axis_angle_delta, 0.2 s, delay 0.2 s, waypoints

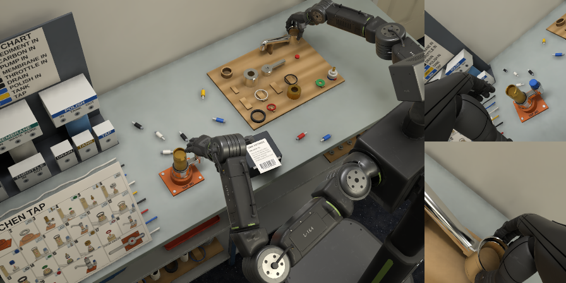R 734 -313 51, 0 10 -99, 99 -13 -1, 47, tips 14 9 105, 18 68 106, 3 69 105, -11 63 102, -23 63 92. L 395 410 301, 0 0 -100, -100 0 0, 81, tips 13 10 103, 18 -89 104, 3 -90 105, -11 -90 102, -24 -88 86. Base. Camera -221 923 1597, 42 -36 -83, -65 -76 1

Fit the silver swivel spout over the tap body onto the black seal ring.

right position: 0.0 0.0 1.5; rotation: 1.00 -0.09 -0.01 2.6; gripper: 3.2; thumb: 0.2 4.3 -1.5; index: -0.1 -2.6 -0.7; middle: 0.1 -1.6 -0.4; ring: 0.1 -0.5 -0.1; little: 0.0 0.0 0.0
left position: 0.0 0.0 0.0; rotation: 0.27 -0.91 0.31 0.1
base: 0.0 -0.1 0.0
